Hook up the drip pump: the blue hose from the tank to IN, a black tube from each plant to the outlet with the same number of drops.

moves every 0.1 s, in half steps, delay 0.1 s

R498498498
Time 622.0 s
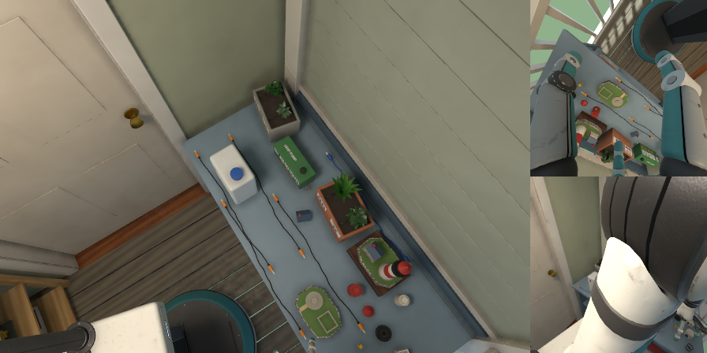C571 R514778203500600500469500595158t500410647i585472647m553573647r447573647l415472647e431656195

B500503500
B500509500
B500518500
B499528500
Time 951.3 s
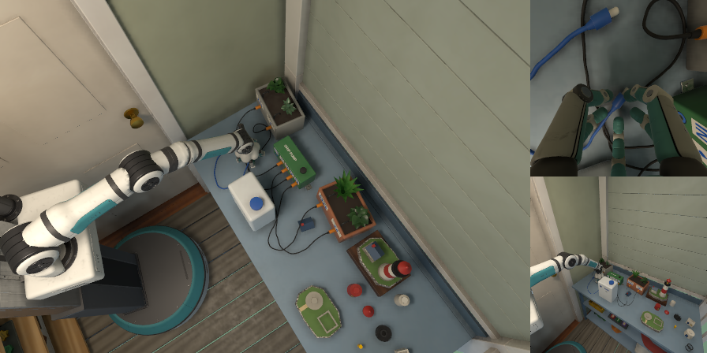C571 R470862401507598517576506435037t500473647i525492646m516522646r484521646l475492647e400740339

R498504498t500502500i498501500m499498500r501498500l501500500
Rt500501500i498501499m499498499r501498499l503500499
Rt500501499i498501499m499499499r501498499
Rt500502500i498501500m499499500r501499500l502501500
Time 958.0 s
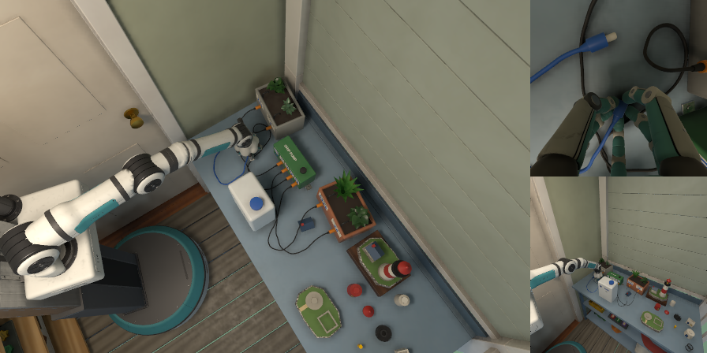C571 R469865410507598518577506437019t500487646i522493646m510515647r488517646l485494647e397751342

Rt500501500i500500499m499499500r500499500l501501500
Rt500499500m500501500r500501500l499500500
Ri501500500r500501500
Rt500499500i501500500m501501499r499501500l499500500
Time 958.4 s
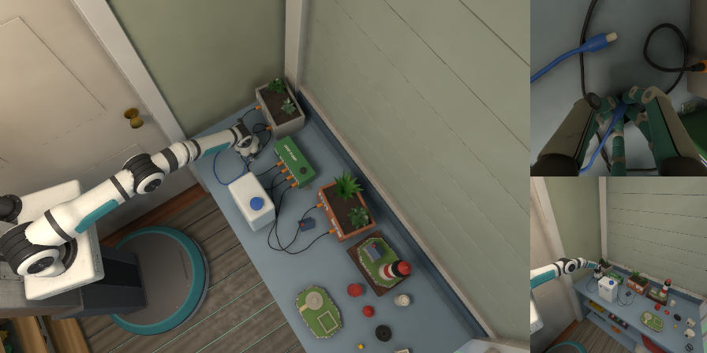C571 R468865410507598518577506437020t500486646i522493645m511515648r488517646l485494647e397751342

Rt500498500i502499500r499502500l498500500
Rt500496500i504499500m502503500r497504500l497499500
Rt500491500i509497501m504505500r494507501l492498500
Rt500488500i513496501m506507500r491511501l487496500
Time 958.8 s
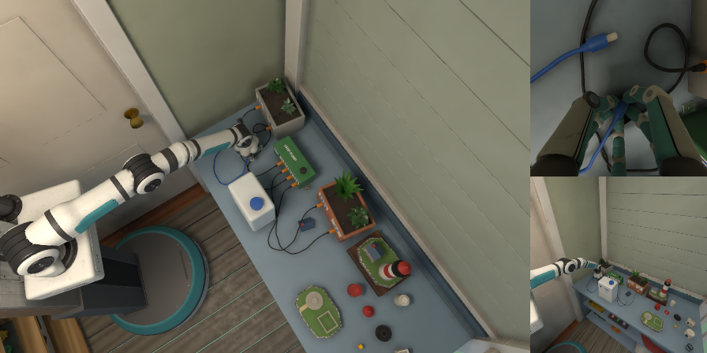C571 R468865410507598518577506437024t500483646i525492645m512517647r487519646l483494646e397752342

Rt500489500m505506499r490513501l485496500
Ri506498500r490513501l487496500
Ri501500500r492511501l490498500
Rt500497500m502503500r492510501l491498500
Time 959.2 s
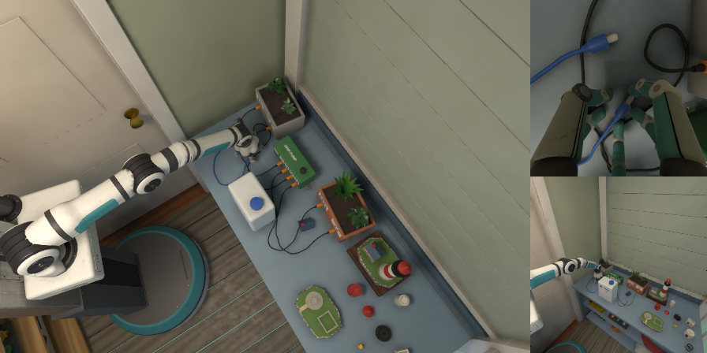C571 R468865410507598518577506437045t500471646i536488646m517523646r480528645l470490646e397751342

R497496495r494508502l494499501
R497488495t500501500m499499500r496505502l496499501
R499476496t500503500i496501500m498497500r502497501l504501501
R501462496i493502500r506491500l510503500
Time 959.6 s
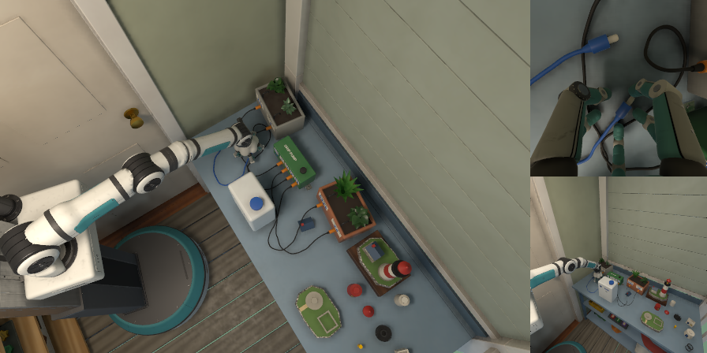C571 R468864409506598517577506437053t500470646i535489646m518525646r475535646l464489646e397748342

R510442489i491503500r507490500l510503500
R515432480i496501500r507491500l504501500
R511452483i496501500r503497500l504501500
R503482492r503496500
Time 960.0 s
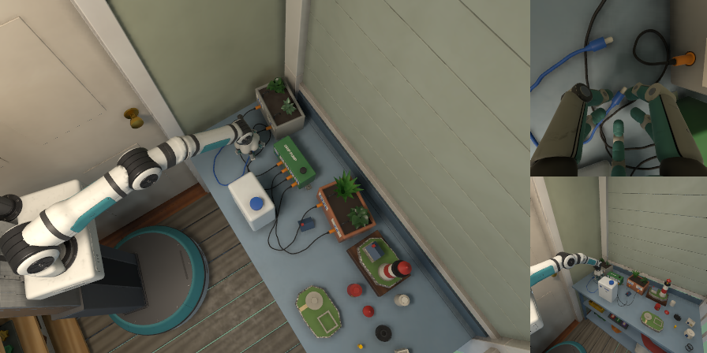C571 R470854408507598518577506437042t500473646i528491646m516522646r481526647l472491646e398738341

Rt500503499i496501498m497496498r502497498l505501498
Rt500501500i499500500m499500500r500499500l501500500
R498500498i498501500m499499500r501498500l502500500
R496510497t500503499i495502498m497496498r503495498l505502498
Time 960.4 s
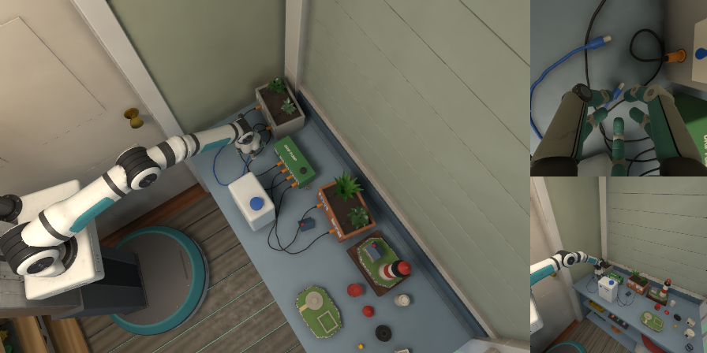C571 R471852407507598518577506437036t500474646i525492646m515521646r484522646l475492646e398737341

R496524497498502500500t500499501i500500501m501501501r500500501l499500501
R496534499
R496538499m502502501r499502501l497499501
R496532497t500499500
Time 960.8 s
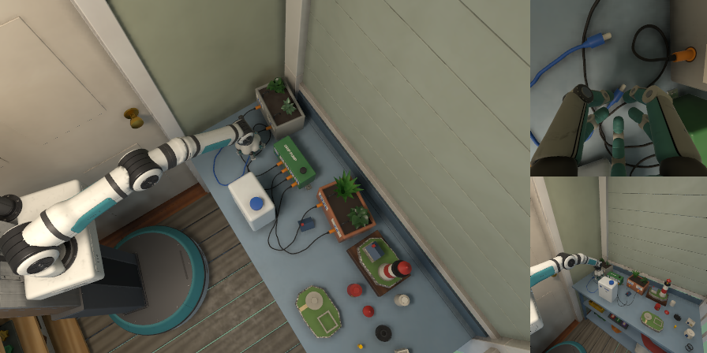C571 R470858407507598516577506436036t500473647i525492647m515521646r484521647l475492646e398745341

R497524495t500502500i498501500m499499500r501499500l502501500
R498516498t500503499i497501499m499498499r502498499l502501499
R498512498i496501498l503501499
Rt500502500i499500500m499499500r501499500l501500500
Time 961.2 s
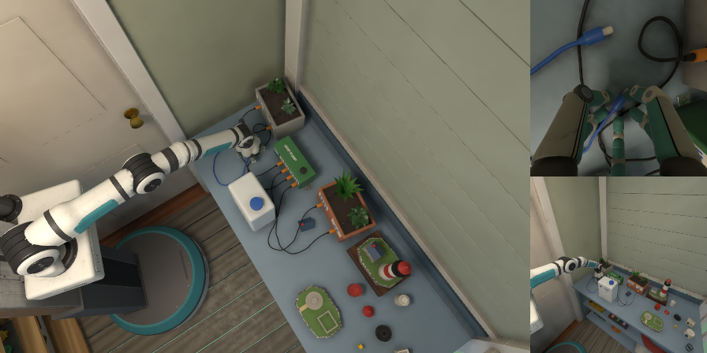C571 R470864407507598517577506436034t500475646i523492646m515520646r485520646l476493646e398750341

Rt500502500i498501500m499499500r501498500l502500500
Ri498501500
Ri497501499m499498499r501498499l502501499
Rt500501499l502501499
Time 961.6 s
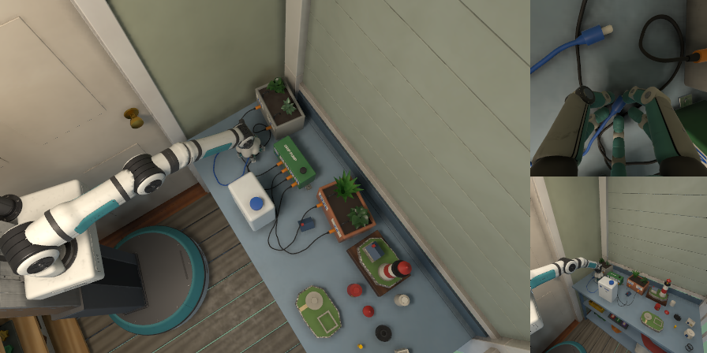C571 R470864407507598517577506436030t500477646i521493646m514519646r487519646l478493646e398750341

hold
Rm499499500
hold
Ri499500500
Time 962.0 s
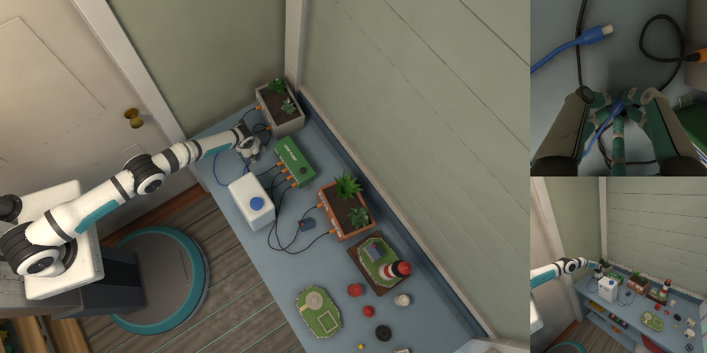C571 R470864407507598517577506436027t500478645i520494645m513517645r487518645l480493645e398750341

hold
hold
hold
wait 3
R496498501500496500500
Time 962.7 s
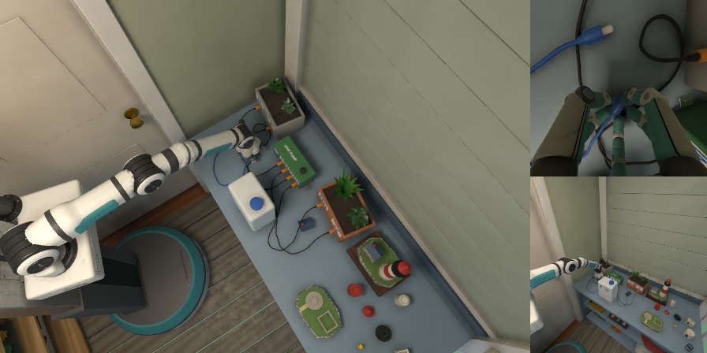C571 R470864407507598517577506436027t500478645i519494645m513517645r487518645l480493645e398750341

R491498507500490500500
R486498512500482500500
R485496518500476500500
R483496520502472500500
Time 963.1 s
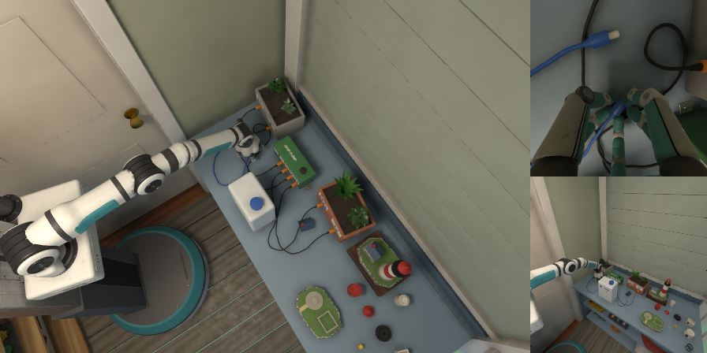C571 R469864410505598517583506444027t500478645i519494645m513517645r487518645l480493645e396754342

R483498518502472500500
R486496514500478500500
R486498510500484500500
Rt500499501i502500501m501501501r500501501l499500501
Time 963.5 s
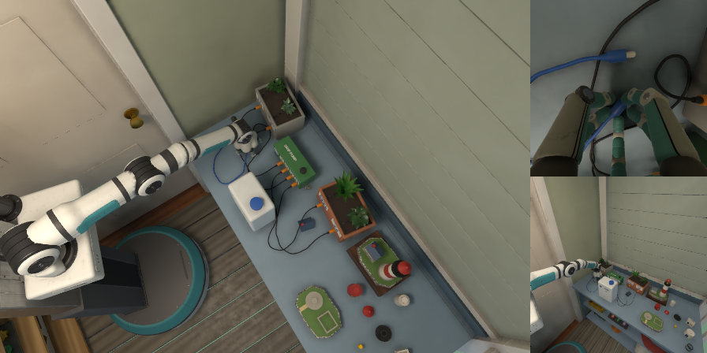C571 R466864414502598518591506460027t500478645i519494645m513517645r487518645l480493645e395759342

R496496497500496500500t500497501i504499501m502503501r498502501l496499501
Rt500495501i506498501m503504501r497504501l495498501
Rm503504501
Ri504498501l497499501
